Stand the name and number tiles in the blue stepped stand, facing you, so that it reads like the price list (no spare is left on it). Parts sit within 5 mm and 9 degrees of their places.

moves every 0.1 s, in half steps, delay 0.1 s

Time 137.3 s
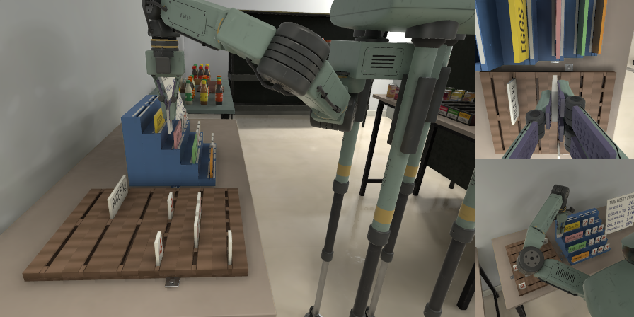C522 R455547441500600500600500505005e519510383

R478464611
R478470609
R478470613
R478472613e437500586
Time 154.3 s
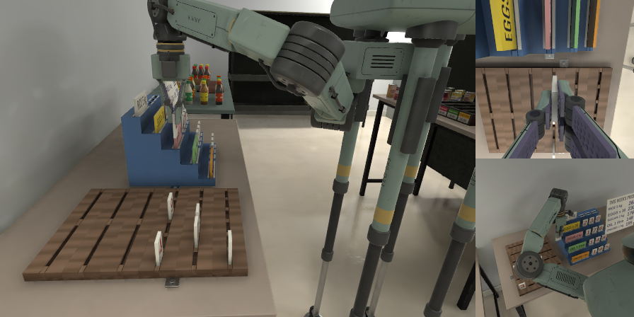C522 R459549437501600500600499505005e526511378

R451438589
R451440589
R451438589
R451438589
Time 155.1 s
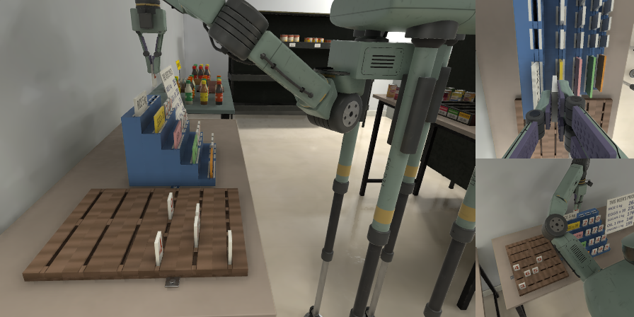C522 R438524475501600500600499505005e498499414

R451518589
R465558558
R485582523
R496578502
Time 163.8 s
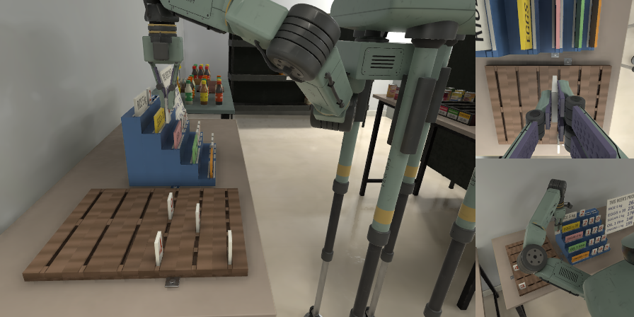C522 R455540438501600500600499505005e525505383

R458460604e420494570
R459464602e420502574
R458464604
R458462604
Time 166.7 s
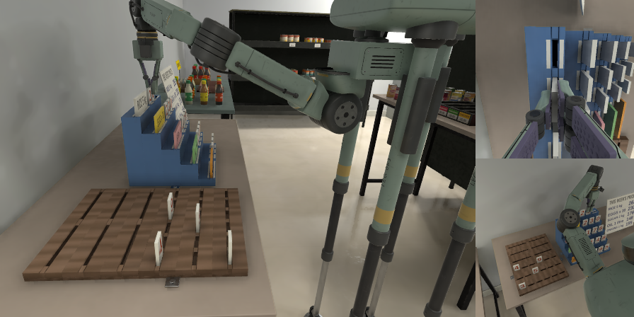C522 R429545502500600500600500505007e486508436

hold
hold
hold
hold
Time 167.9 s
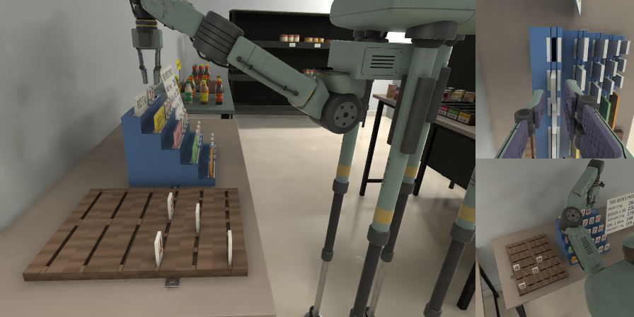C522 R430535500500600500600500505024e488504437

R543490400
R546518393
R546530393
R546536395
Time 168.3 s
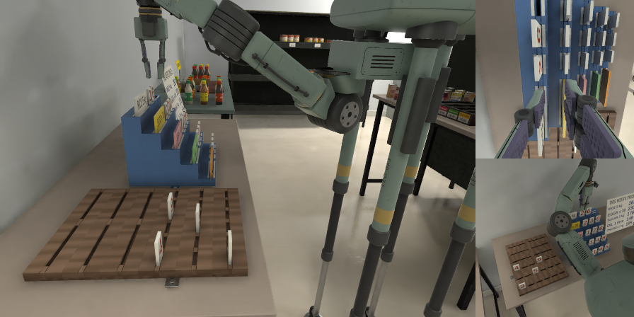C522 R438531481499600500600501505024e496501418

R547540399
R547542397e563520406
R545542397
R545542397
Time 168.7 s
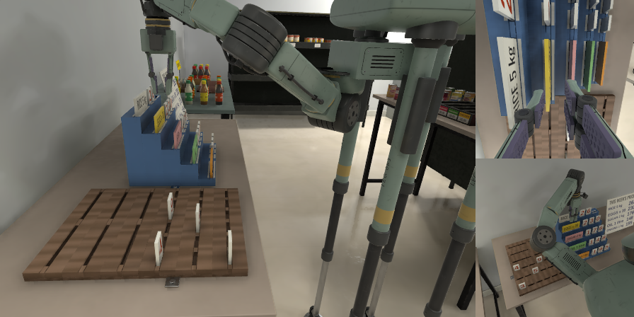C522 R448538459499600500600501505024e508504397

R545542397
R545542399
R545540401
R545540399
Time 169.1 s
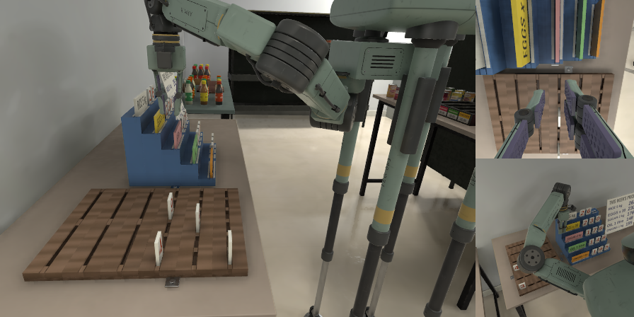C522 R457547438499600500600501505024e523511380

R545540399
R545544399e590522459
R545548399e596508469
R543552404e589518473
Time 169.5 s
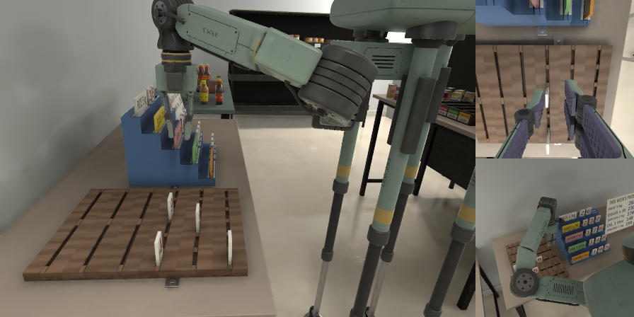C522 R467556417500600500600500505024e540519369

R541558408
R538572416
R532582428
R523594449
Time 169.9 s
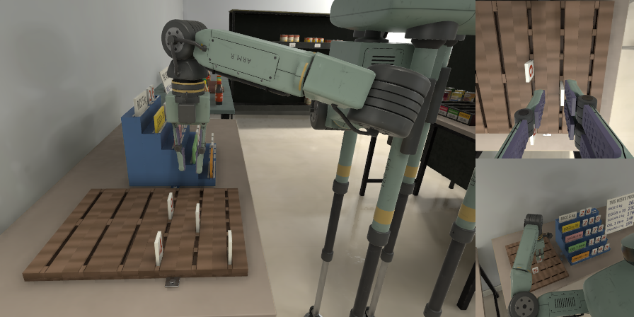C522 R475568397500600500600500505024e557526364

R512596469
R505580488
R502560496
R500532500
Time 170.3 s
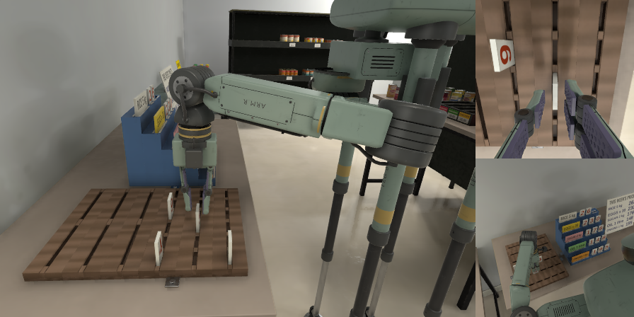C522 R479587390500600500600500505024e564536362

hold
hold
hold
hold
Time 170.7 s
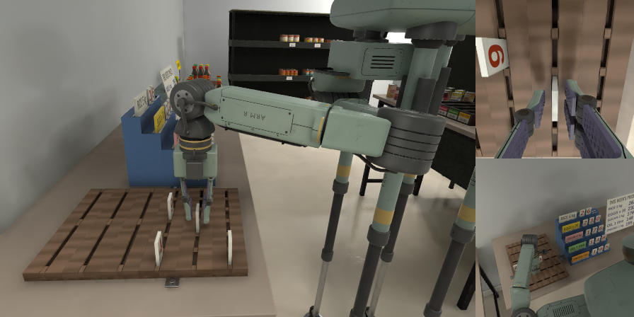C522 R479591390500600500600500505024e564538361

R500500500500500500476
hold
hold
hold
hold
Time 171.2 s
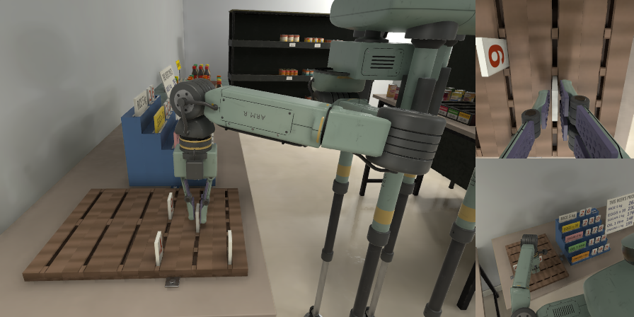C522 R479591390500600500600500505008e564538361

hold
hold
hold
hold
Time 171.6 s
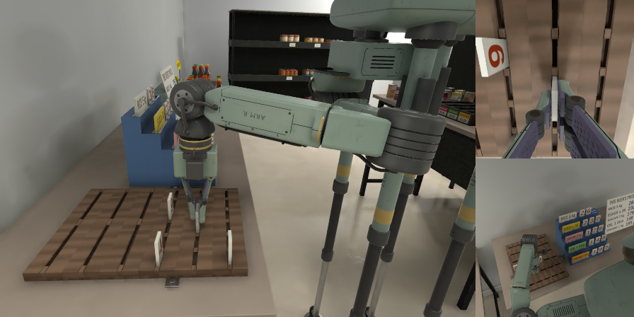C522 R479591390500600500600500505006e564538361

hold
R500476500
R498448502
R495422512
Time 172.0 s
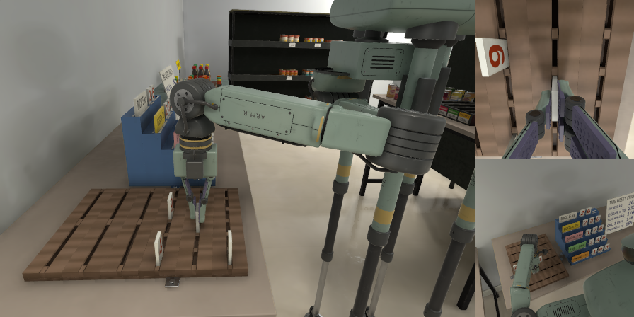C522 R479590390500600500600500505005e564537361

R489408527
R481414551
R468424576
R463438592
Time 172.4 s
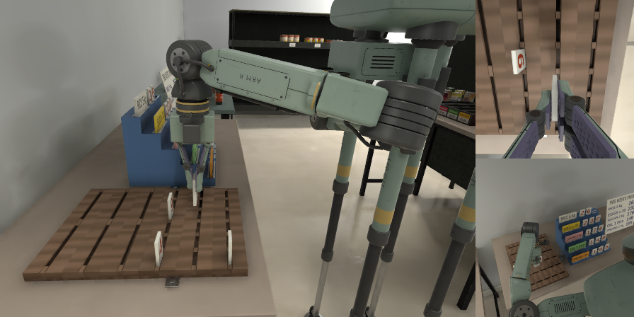C522 R476572395500600500600500505005e559528363

R459444598
R461446598
R461446598
R461446596
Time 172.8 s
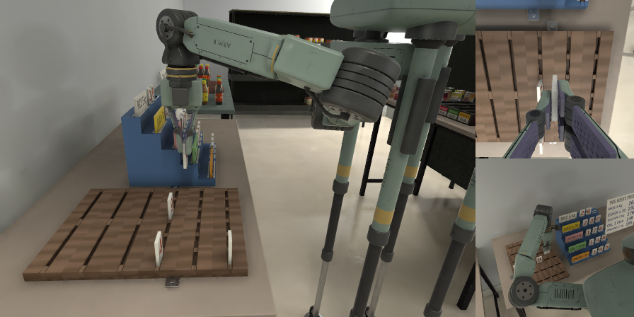C522 R468560415500600500600500505005e543518369

R461448596
R461448596
R459448598
R459446598
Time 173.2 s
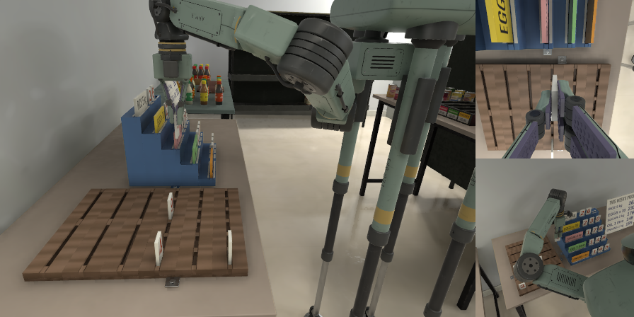C522 R460549435501600500600499505005e527509379

R461448596e423484566
R461448594e424490570
R459448596
R461448598
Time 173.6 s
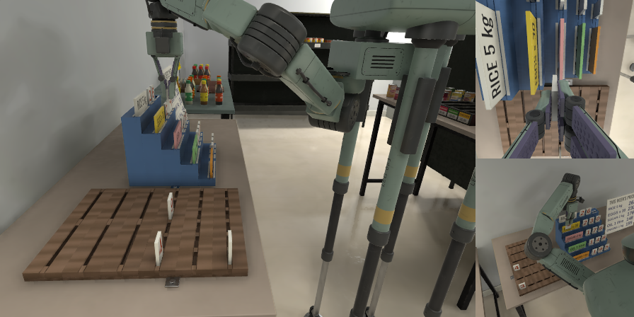C522 R452537456501600500600499505005e511504394

R463448598
R459450598
R459452600
R459458600
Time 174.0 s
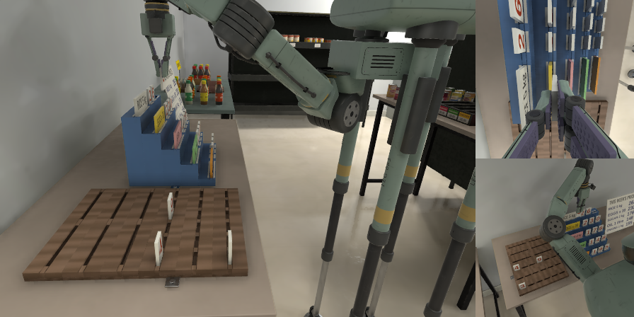C522 R444526476501600500600499505005e500498414

R458464604
R456478607
R456496605
R461530592
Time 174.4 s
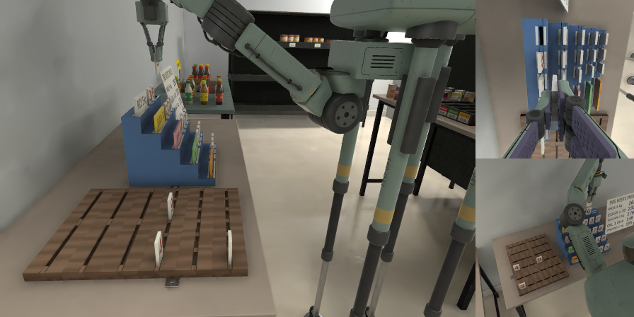C522 R435519498501600500600499505005e492496440

R468564576
R478584545
R489584519
R496566502
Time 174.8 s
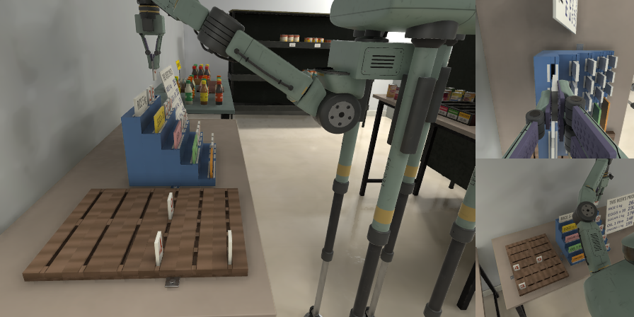C522 R429529514500600499600500505005e487502455

R498544498
R500522498
hold
hold
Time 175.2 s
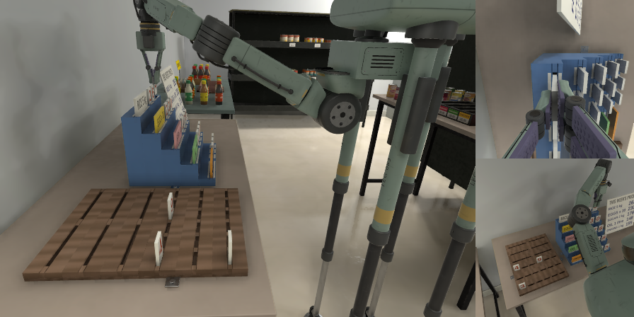C522 R428539514500600500600500505005e485506450

R500500500
R500502500
R500508502
R500516502
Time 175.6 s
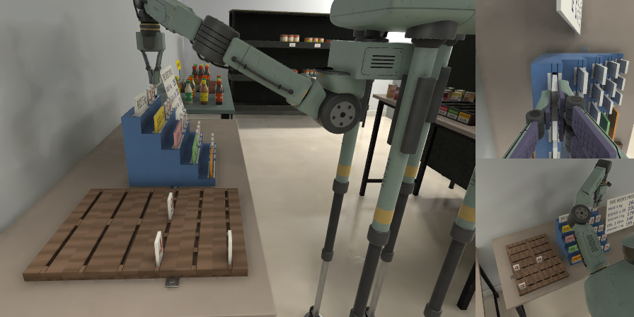C522 R428539514500600500600500505005e485506450

R500526500
R500532498
R498522500
hold
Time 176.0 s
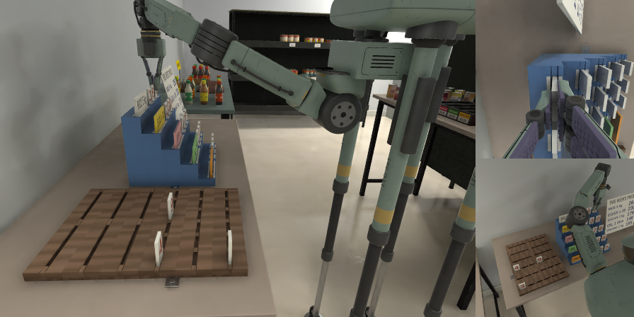C522 R428545514500600500600500505005e484508448

hold
hold
R500500500500500500518
hold
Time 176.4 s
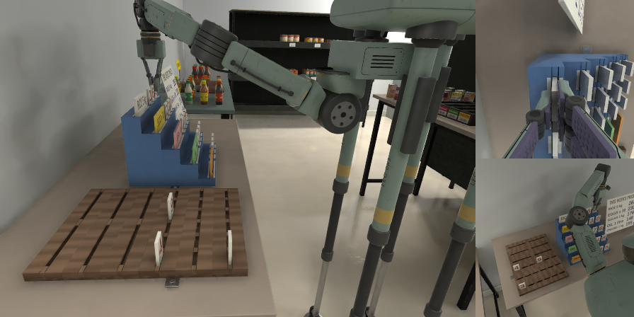C522 R428545515500600500600500505005e484508448

hold
hold
hold
hold
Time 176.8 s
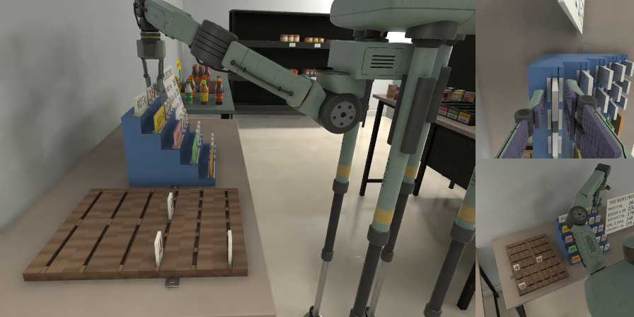C522 R428545515500600500600500505024e484508448

hold
hold
hold
R500476500
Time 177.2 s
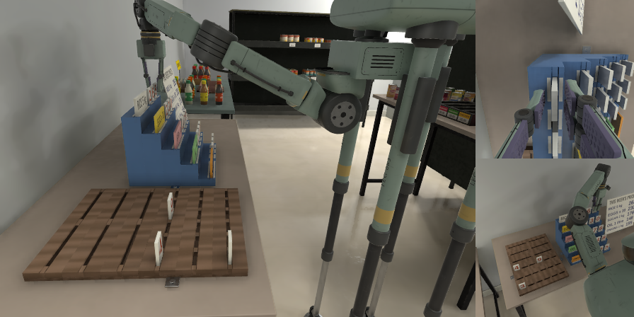C522 R428545515500600500600500505024e484508448

R502448500
R512420501
R526408501
R554418503
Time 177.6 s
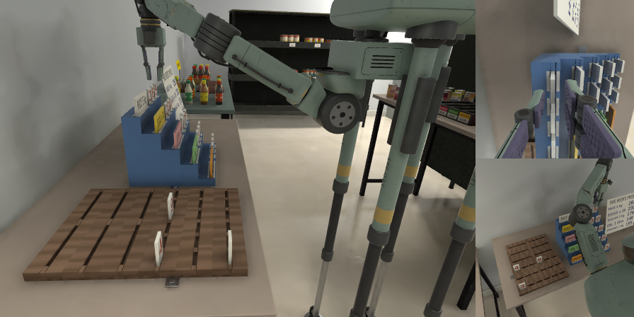C522 R429533515500600500600500505024e486505451

R580440504
R588470503
R580490504
R564500505
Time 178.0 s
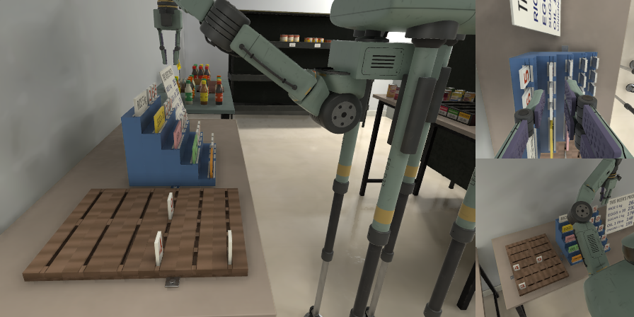C522 R445522515499600500600501505024e491497447

R544502502
R524502501e499504488
hold
hold
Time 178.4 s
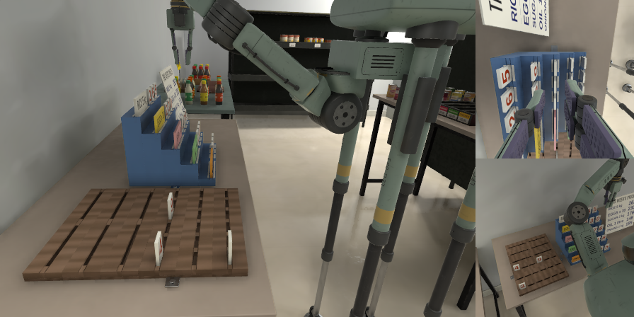C522 R453522516500600500600500505024e492495442

hold
hold
hold
R500500500
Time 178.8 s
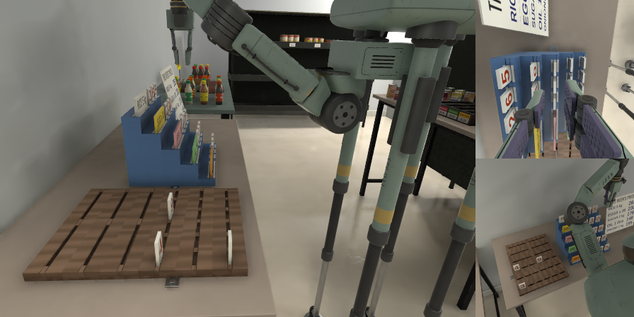C522 R453523516500600500600500505024e492496442

hold
hold
hold
hold
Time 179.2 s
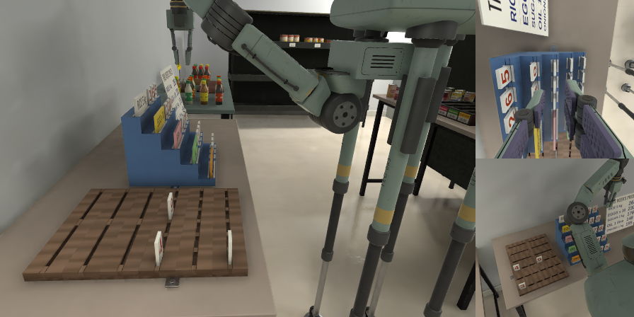C522 R453522516500600500600500505024e492496442

done
